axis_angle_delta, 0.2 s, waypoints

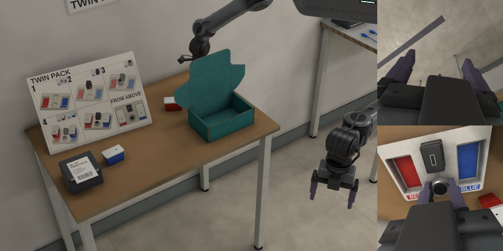R -202 -553 34, 0 0 -100, 99 14 0, 33. L 385 73 162, 0 0 -100, 0 -100 0, 94. Base. Camera 1417 94 1203, -72 -32 -62, -37 93 -5

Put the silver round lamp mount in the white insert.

right position: 0.0 0.0 0.0; rotation: 0.11 0.94 -0.31 0.1; gripper: 4.8
left position: 0.0 0.0 0.0
base: 0.0 0.0 0.0
